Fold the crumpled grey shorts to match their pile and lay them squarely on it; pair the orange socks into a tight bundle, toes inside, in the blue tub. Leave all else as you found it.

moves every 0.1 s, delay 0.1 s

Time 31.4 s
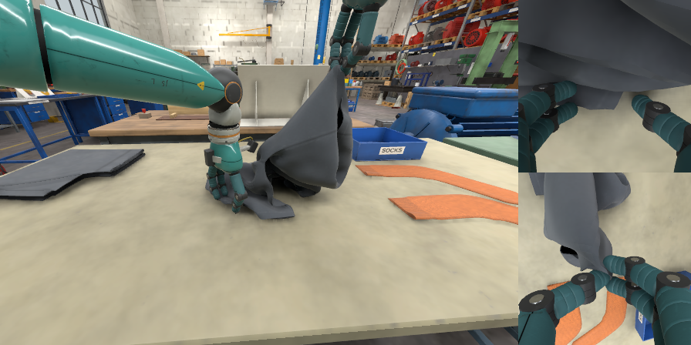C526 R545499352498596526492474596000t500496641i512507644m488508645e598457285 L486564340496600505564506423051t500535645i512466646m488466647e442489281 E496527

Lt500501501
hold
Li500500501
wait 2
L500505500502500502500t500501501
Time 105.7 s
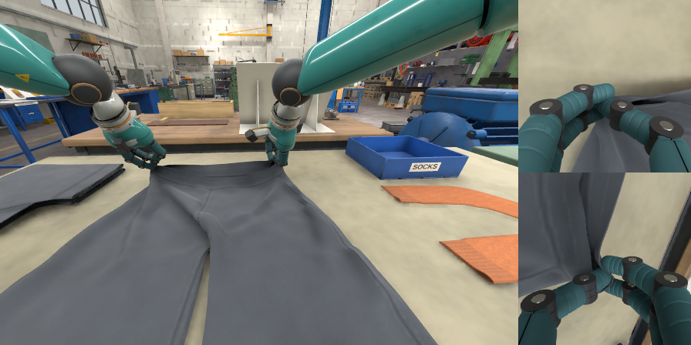C526 R516552370495581559467443575000t500498641i512505644m488505644e572475293 L434550363495582557600500509000t500500642i512501643m488495646e402474269 E496527

hold
hold
hold
hold
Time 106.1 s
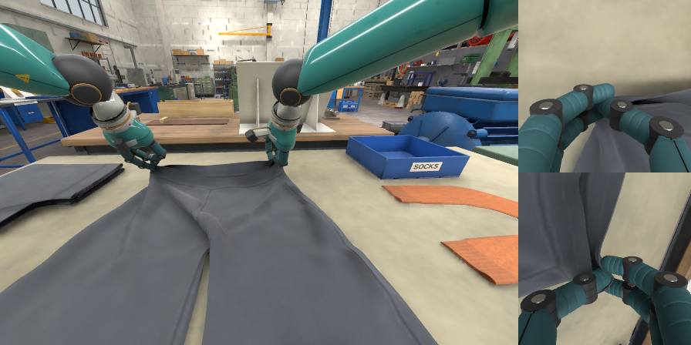C527 R516552370495581559467443576000t500498641i512505644m488505644e572475292 L434550362495582557600500509000t500500642i512501643m488495646e402474269 E496527

R500505502497500500500 L500506502498500500500
R500509503495500500500 L500511503497500500500
R500511504494500499500 L499513504496500500500
R500511505494500499500 L499513504496500500500
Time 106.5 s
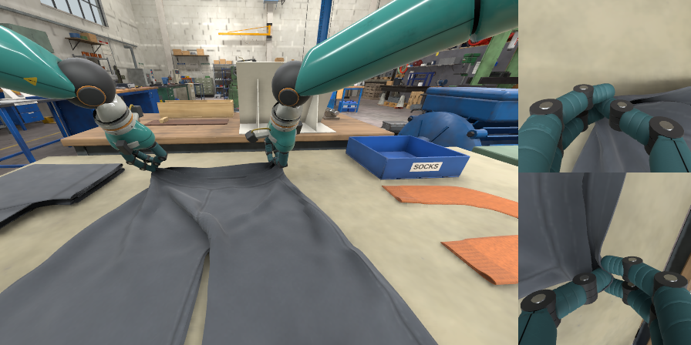C527 R516554370495583555467446578000t500498641i512505644m488505644e571476292 L434552363495583555600500509000t500500642i512501643m488495646e404475270 E496527

R500511505494500500500 L499513504496500500500
R500511504493500500500 L499513503496500500500
R500510504493500500500 L499513504496500500500
R500510503494500499500 L499513504497500500500
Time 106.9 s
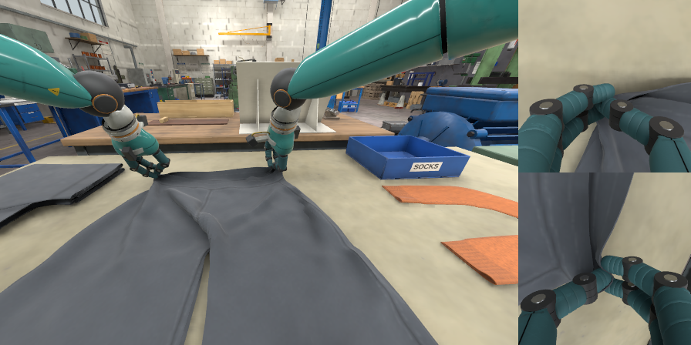C527 R516559372496588547467454583000t500498641i512505644m488505644e565481292 L433558364495587550600500509000t500500642i512501643m488495646e408479272 E496527

R501508502 L499508502498500500500
hold
R500499500
hold
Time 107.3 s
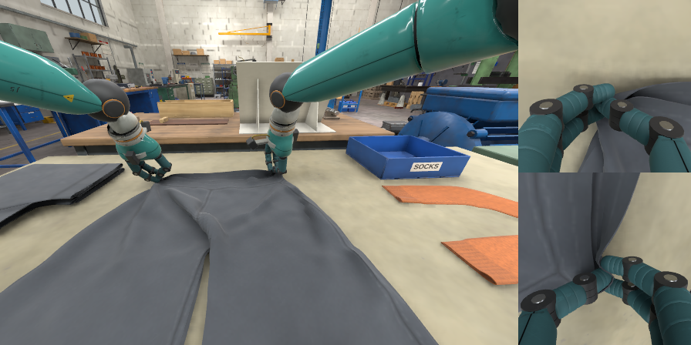C527 R516562373497591542467459585000t500498641i512505644m488505644e560484291 L433561365496588547600500509000t500500642i512501643m488495646e411481273 E496527

hold
E503504
E515524
L500500500 E534553
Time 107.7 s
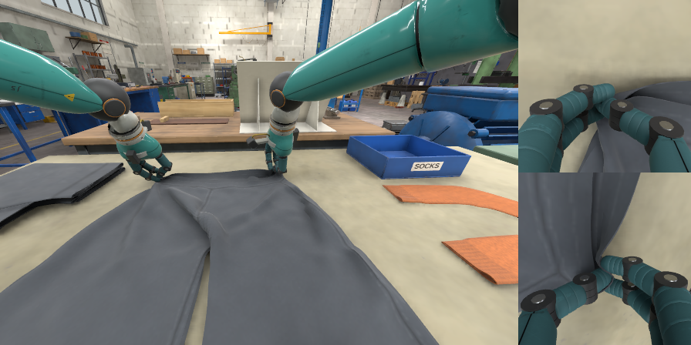C527 R517562373497590543467459585000t500498641i512505644m488505644e560484291 L434561366496588547600500508000t500500642i512501643m488495646e411481274 E496528

E551580
E557589
E548575
hold
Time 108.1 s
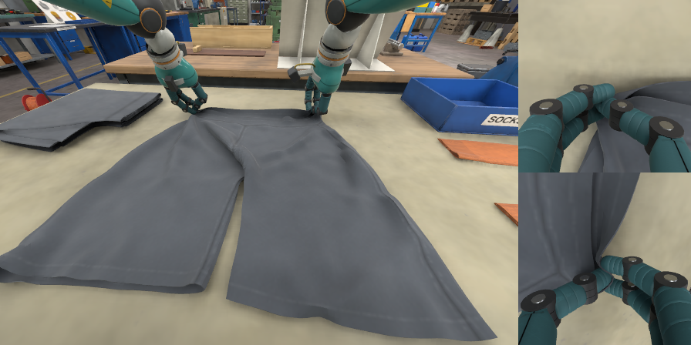C545 R546555370506590542485459590000t500498641i512505644m488505644e572477281 L463554379505588547599500488000t500500642i512501643m488495646e422474294 E508545

hold
hold
hold
hold
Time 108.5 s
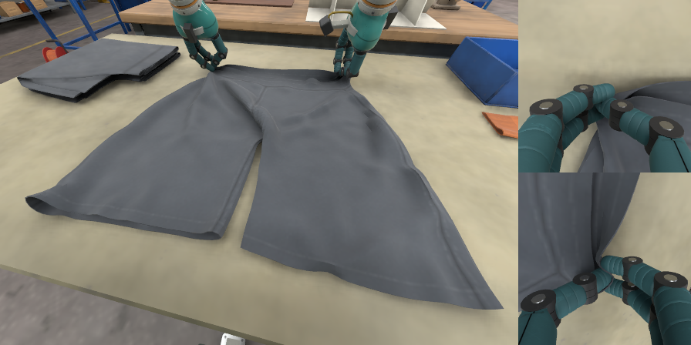C551 R556552368509590542491459591000t500498641i512505644m488505644e575475277 L474552383509588546598500481000t500500642i512501643m488495646e427472301 E512552

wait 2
R501502500t500518489i500484492m500483491 L499502500t500480487i500513492m500521488
R501503500t500506496i500494497m500494496 L499503500t500492494i500502497m500510493
R501504500t500489503i500509502m500509501 L499504500t500512502i500486502m500493499
R501503500t500481504i500516502m500516502 L499504500t500521503i500480503m500485500
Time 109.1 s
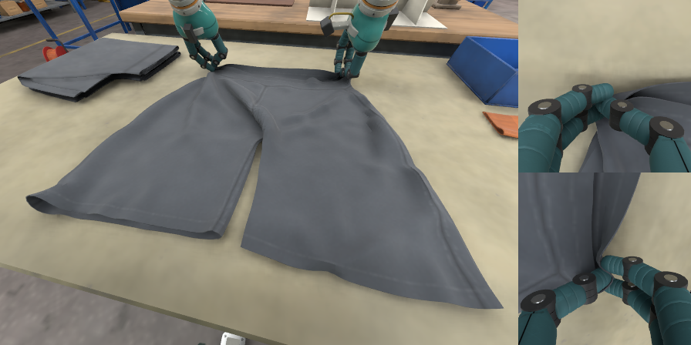C551 R556553368509590542491459591000t500497641i512505644m488505644e575475277 L474553384509588546598500481000t500501642i512499644m488495646e427472301 E512552

Rt500478505i500517503m500517503 Lt500524505i500482503m500483501
R500501500t500483503 Lt500522503m500483501
Rt500489502i500504501m500504501 Lt500515502m500486501
Rt500493501 Lt500510501m500490501
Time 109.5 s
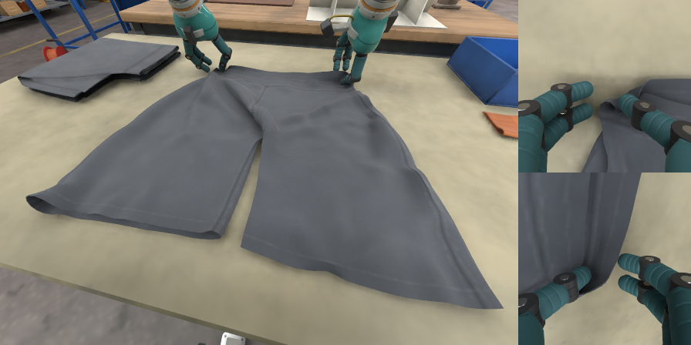C551 R556554368509590542491459591027t500477645i512521647m488521647e575476277 L473553384509588546598500481027t500524645i512481646m488479646e427473301 E512552

Lt500505501
Rt500496501 Lt500501500
Rt500497501 Lt500499500m500498501
R500501500t500494501i500504500m500504500 Lt500501500i500496500m500495501
R500496502t500493501 L499496501499500500500t500501500m500496501
R500491503 L499491501t500501500
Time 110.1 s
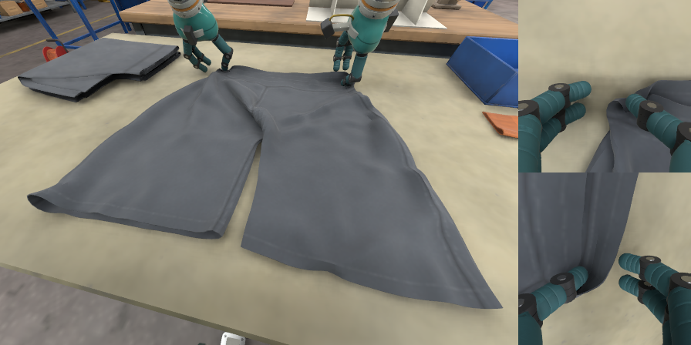C551 R556554368509590542491459591029t500475645i512522647m488522647e575476277 L473553384509588546598500481035t500529646i512479647m488474646e427473301 E512552

R500487503500500501500t500495500 L499487502499499499500t500499500i500498500m500500501
R501486503t500500499 L500486501498499499500t500497500m500503500
R501487503500500500500t500504499 L500487501498499500500m500504500
R501487503t500505500 L500488501t500497500
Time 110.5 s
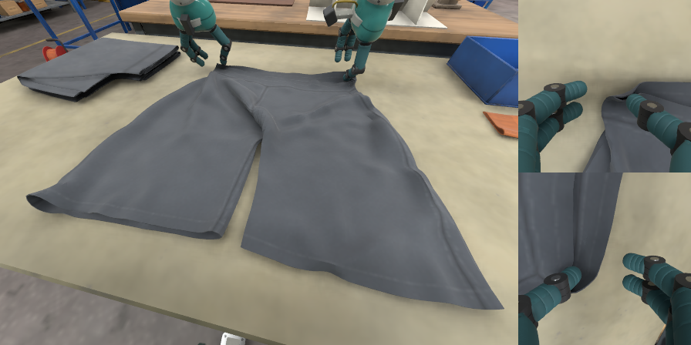C551 R557549369508591542491459591039t500469646i512525647m488525647e576474277 L473549384509589544598499482038t500529646i512475647m488472647e427470301 E512552

R501487503t500504500 L499488501499499500500
R501487503 L499487501498499500500
R500488503 L499488501498499500500
R501489503 L499489501
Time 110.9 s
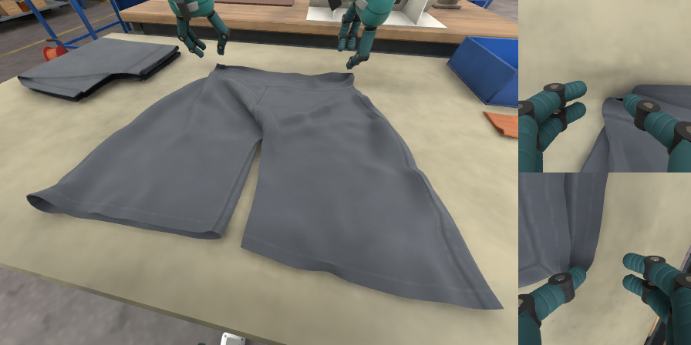C551 R557543370508591542491459591034t500474646i512525647m488525647e576471278 L473543384508590543599499483034t500526646i512475647m488475647e426468301 E512552

R500493502 L499493500499500500500
hold
hold
hold
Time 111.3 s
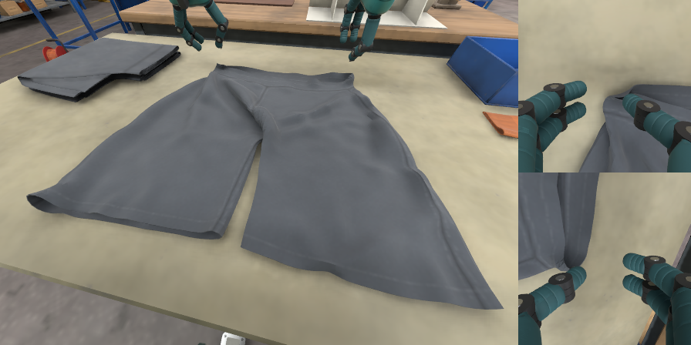C551 R557540371508591542492459591034t500474646i512525647m488525647e575469278 L472540384508591541599499483034t500526646i512475647m488475647e426466301 E512552

R498497488499492499500t500497500i500503500m500503500e517489497 L502497499499497500500t500504500i500496500m500497500
R495493476497485498500t500490500i500510500m500510500e532482493 L504494498498495501500t500510500i500490500m500490500
R495491469497481497500e535481490 L505492498497495501500t500510500i500490500
R494495468496481497500e531486490 L504495497497495501500
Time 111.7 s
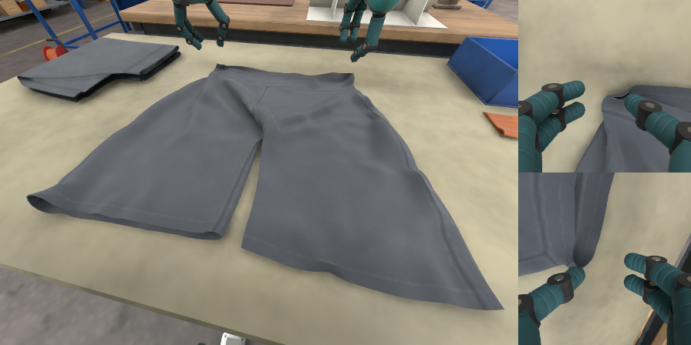C552 R556538367505591541481461590040t500471646i512528647m488528647e582465276 L473539384506591541599499487040t500529646i512472647m488472647e428465301 E512552

R493493470496481497500m500503499 L504492498497495501500
R493494470496481497500 L503493497497495501500
R493491471496481498500 L504492498498495500500
R494492470496481498500 L504493498497495500500
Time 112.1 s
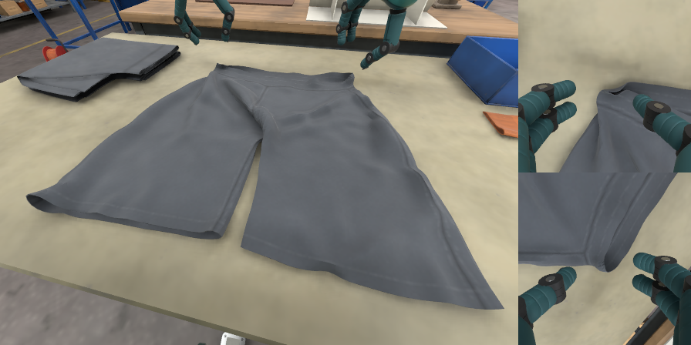C552 R553536353499593537455467583053t500464646i512535647m488534647e594460272 L475536383503593537600500494054t500536646i512465647m488465647e431463302 E512552

R494493470496481497500 L505493498497495501500
R494493470496481497500 L505492498497495501500
R493493471496482497500e511489492 L504493497497495501500
R493493471496482497500e510488492 L504494497497495501500
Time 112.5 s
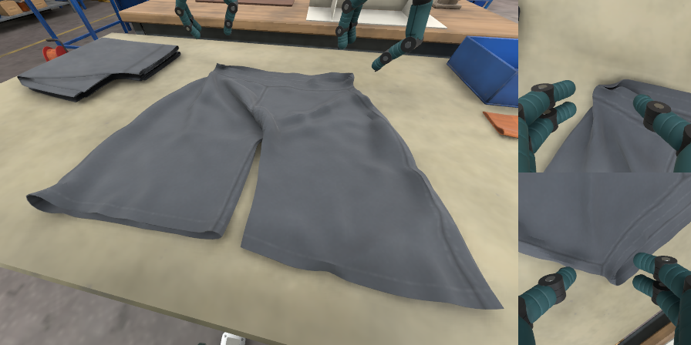C552 R550533340493595530432473568053t500464646i512535647m488535646e601456268 L477533382499594533600500502054t500536646i512465647m488465647e434462303 E512552

R493492471496481497500e510490492 L504493498498495501500
R494494471496481498500e509493493 L503493498497495501500
R494493471496481498500 L504493498497495501500
R493493470496482497500 L504492498497495501500
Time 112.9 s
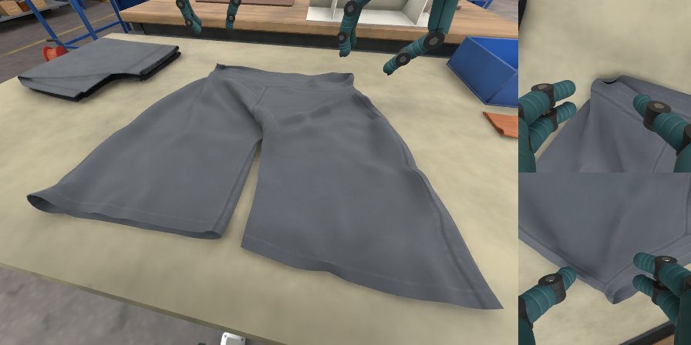C551 R548530327489597523415479548053t500464646i512535647m488535646e606452265 L478530380496596529600502509054t500536646i512465647m488465647e438461303 E512552

R493493470496482497500 L504493497497495501500
R493493471496481497500 L504493497497495500500
R493493471496481497500 L504493498498495500500
R493493470496481497500 L504493498497495501500
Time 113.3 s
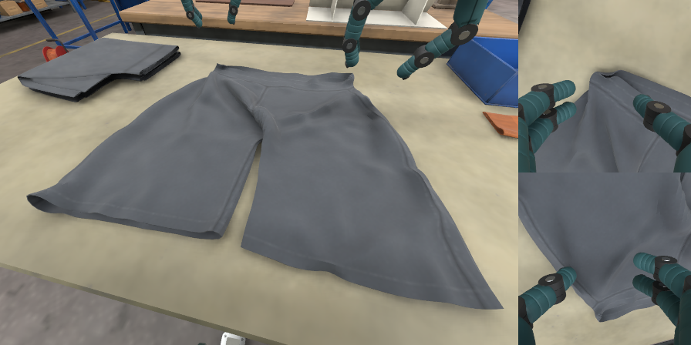C551 R545527315488598515404485524053t500464646i512535647m488535646e609449262 L480527379493597524599503517054t500536646i512465647m488465647e443459303 E512552

R493493471496482498500e502491497 L504493498497495501500
R493493471496482498500 L504492498497495501500
R493493471497481497500 L504493498498495501500
R493493470497481497500 L504493498498495501500
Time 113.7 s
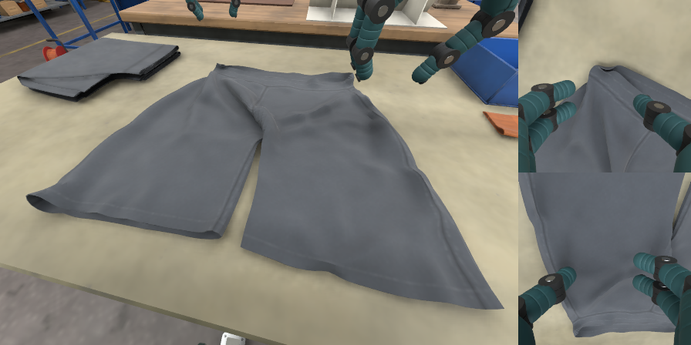C551 R542523302489599506401489498053t500464646i512535647m488535646e610445261 L482523378491598519597504524054t500536646i512465647m488465647e448458303 E512552

R493493471496482497500 L504493498497495501500
R494494473496483497500 L504493498497495501500
R496496483497489498500
hold
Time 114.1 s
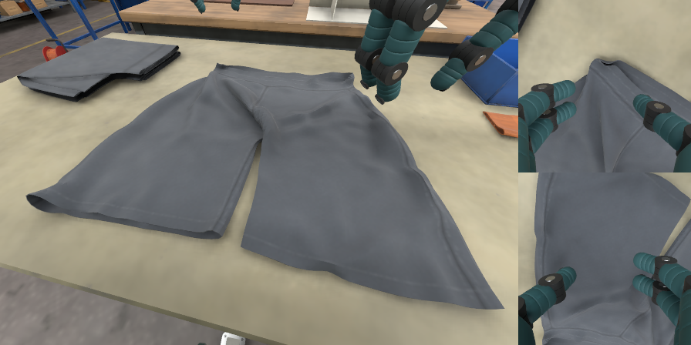C551 R539520289493600499404493471053t500464646i512535647m488535646e610443260 L483520377488598515595507531054t500536646i512465647m488465647e455458303 E512552

L499500500500499500500
hold
L500500500500500500500
B500500499
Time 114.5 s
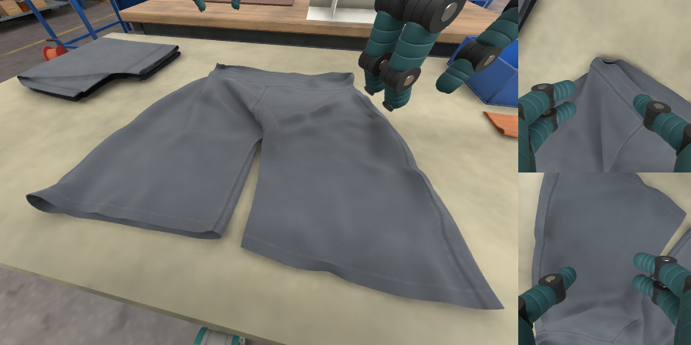C552 R539520288494600497405493468053t500464646i512535647m488535646e609443260 L483520377488598514594507532054t500536646i512465647m488465647e455458303 E512552

B499501492
B498503480
B498506465
B497509451
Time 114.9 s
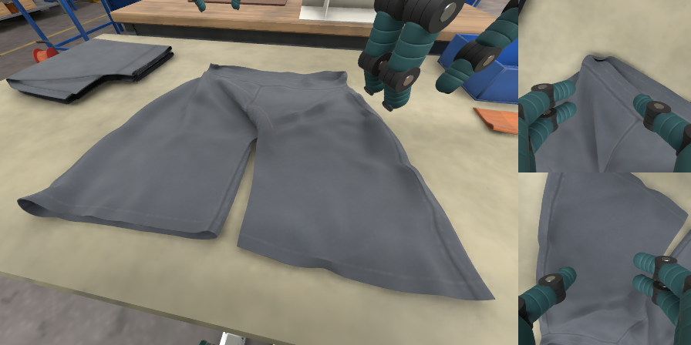C552 R539520288494600497405493468053t500464646i512535647m488535646e609443262 L483520377488598514595507532054t500536646i512465647m488465647e454458302 E512552

B496510440
B496511432
R500500499 B496512427
B495512427
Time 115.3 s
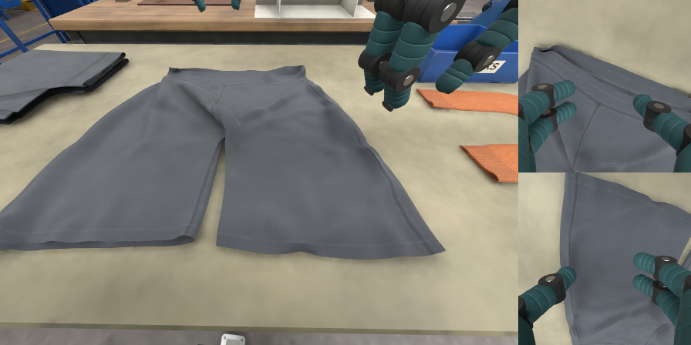C551 R539520288494600498405493468053t500464646i512535647m488535646e608443264 L483520377488598514595507532054t500536646i512465647m488465647e453458302 E512552

B495512429
B496511434
B497510442
B497508453
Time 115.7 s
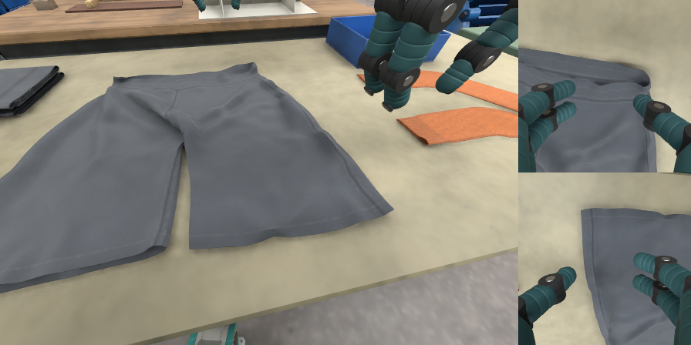C551 R539520287494600498405493468053t500464646i512535647m488535646e609443263 L483520377488598514594507532054t500536646i512465647m488465647e454458302 E512552

B498506466
B499503481
hold
L500500501
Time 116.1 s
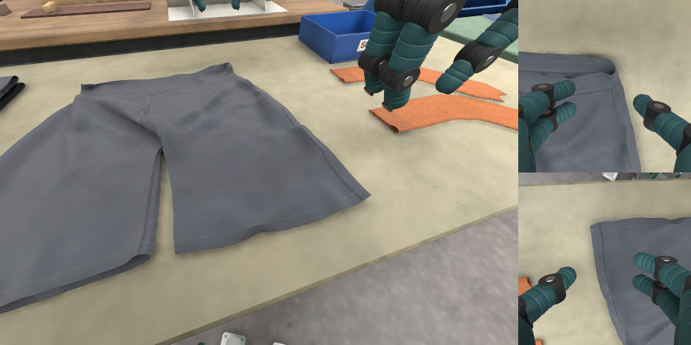C551 R539520287494600498405493468053t500464646i512535647m488535646e609443261 L483520377488598514595507532054t500536646i512465647m488465647e455458303 E512552

hold
hold
hold
R500504500499500500500e502510502 L500506500499500500500e499503502
R500514500498500500500e507533509 L500519500498500500500e491511510
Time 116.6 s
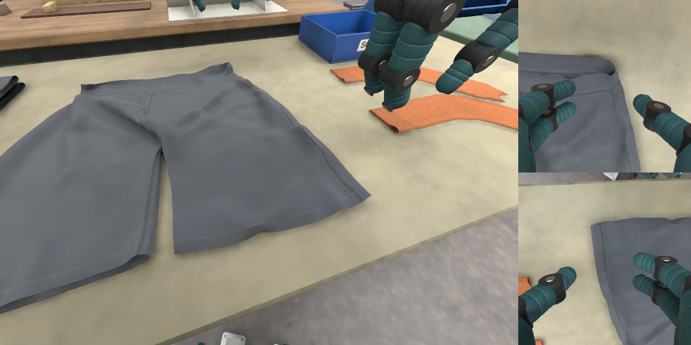C551 R539520287494600497405493468053t500464646i512535647m488535646e609443261 L483520377488598514595507532054t500536646i512465647m488465647e455458303 E512552

R501525499498500500500e512555515 L500531499498500501500e478519518
R501528500499500500500e512562516 L500531500e472522521
R501524501e509557513 L500521502e474519518
R501518500e506548511 L500513501e479517514
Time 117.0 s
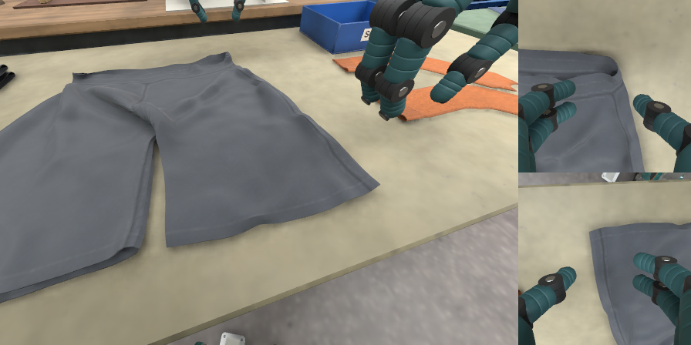C552 R539522287493600494405492469053t500464646i512535647m488535646e613455266 L483525377487598511594509532054t500536646i512465647m488465647e448458309 E512552

R500514500502500500500e504543511 L500508500501500499500e481517512
R500506501502500499500e502536510 L500499501502500499500e483514509
R500499501502500499500e499521506 L500494501e490506505
R500497501e499506502 L500494501501500500500
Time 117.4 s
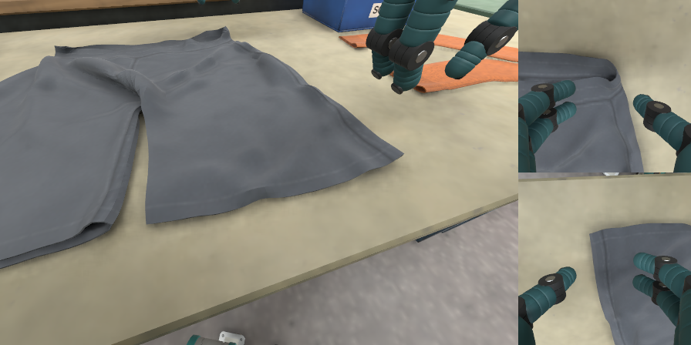C552 R539516289493600496405492469053t500464646i512535647m488535646e615462272 L483517378488598514594507532054t500536646i512465647m488465647e440453315 E512552

hold
hold
hold
R501510500 L503510500497501500500
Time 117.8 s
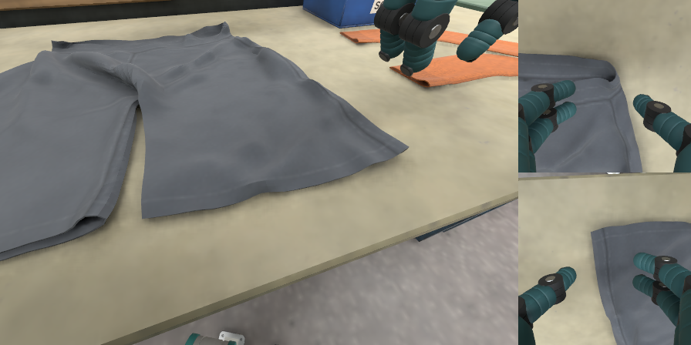C551 R539514289494600498405493468053t500464646i512535647m488535646e615463272 L483514379488598515594507532054t500536646i512465647m488465647e439452316 E512552

R503519500500501501500 L506518500495502499500
R504523500 L508522500494502499500
R504522501 L507521500494502499500
R504522500499501501500 L507521500494502499500
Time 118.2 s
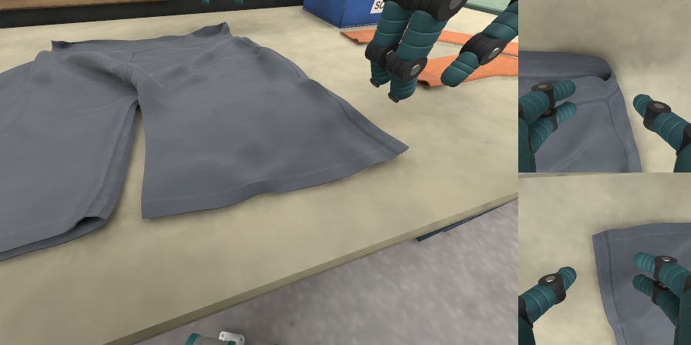C551 R540520289493600498405492469053t500464646i512535647m488535646e616466271 L486520379489599509595508530054t500536646i512465647m488465647e444456316 E512552

R503522500 L506520500494502499500
R502518500 L504517500
R500513500 L501513500
R500510500 L500510500
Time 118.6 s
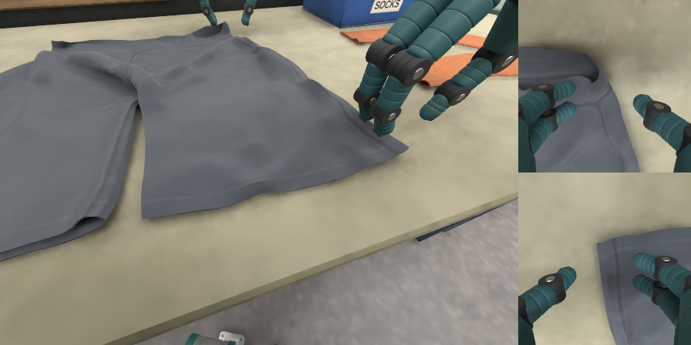C552 R541529289492600497405491470053t500464646i512535647m488535646e617471269 L488528378490600501596509526054t500536646i512465647m488465647e452461316 E512552

R500510500 L500510500
R500511500 L500511500
R500510500 L499510500
R500506500 L499506500
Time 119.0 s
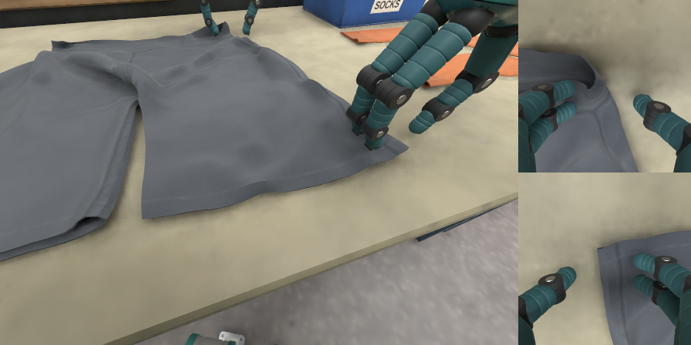C551 R541533289492600497405491470053t500464646i512535647m488535646e617474268 L488532379490600502596509526054t500536646i512465647m488465647e453464315 E512552

L499504500
hold
hold
R499502500 L499504500t500501500
R499503500 L498505500
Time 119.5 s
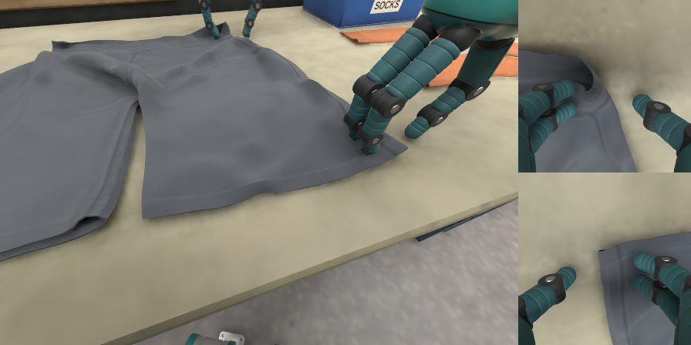C551 R541535289492600497405492470053t500464645i512535647m488535646e617475268 L488533379491600502596508526053t500535645i512465647m488465647e453464315 E512552

hold
R499504500 Lt500502501
hold
hold
